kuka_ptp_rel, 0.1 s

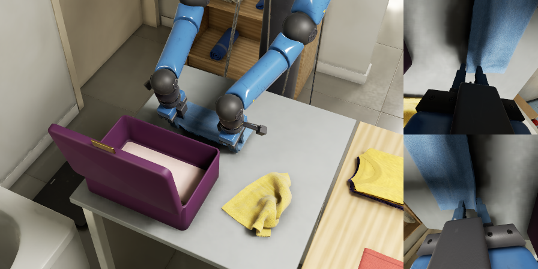R joints -13 23 56 3 -95 -77, 484 -106 28, -28 -1 -96, 96 0 -28, 28. L joints -13 23 56 4 -95 -77, 483 107 28, -29 0 -96, -96 0 29, 25. Torso joints 774. Base. Camera 1448 541 1225, -58 -34 -74, -50 87 0

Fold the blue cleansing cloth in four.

L: GRIP(25.4)
